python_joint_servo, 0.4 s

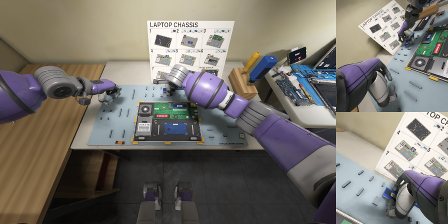R joints 76 18 -66 85 23 -69 64, 583 2 21, -2 13 -99, 100 -1 -2, 14, tips 17 27 106, 18 67 107, 6 45 63, -10 42 56. L joints 92 74 -86 116 61 -39 22, 474 250 84, 0 0 -100, -87 50 0, 5, tips 18 -32 106, 18 -62 108, 7 -43 74, -10 -40 66. Torso joints 408. Base. Head 0 60. Camera 161 0 512, 50 0 -87, 0 -100 0
right.servo_j([1.333, 0.322, -1.151, 1.482, 0.393, -1.207, 1.117])
right.gripper.move(0.014)
right.move_thumb(0.017, 0.027, 0.106)
right.move_index(0.018, 0.067, 0.107)
right.move_middle(0.006, 0.045, 0.063)
right.move_ring(-0.010, 0.042, 0.056)
left.servo_j([1.608, 1.298, -1.501, 2.028, 1.061, -0.680, 0.376])
left.gripper.move(0.005)
left.move_thumb(0.018, -0.032, 0.106)
left.move_index(0.018, -0.062, 0.108)
left.move_middle(0.007, -0.043, 0.074)
left.move_ring(-0.010, -0.040, 0.066)
torso.move(0.408)
base.move(0.000, 0.000, 0.000)
head.move(-0.001, 1.048)

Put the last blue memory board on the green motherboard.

right.servo_j([1.337, 0.327, -1.148, 1.493, 0.401, -1.214, 1.111])
right.gripper.move(0.000)
right.move_thumb(0.017, 0.030, 0.105)
right.move_index(0.017, 0.065, 0.107)
right.move_middle(0.006, 0.044, 0.065)
right.move_ring(-0.010, 0.043, 0.057)
left.move_ring(-0.010, -0.039, 0.065)
head.move(-0.002, 1.047)
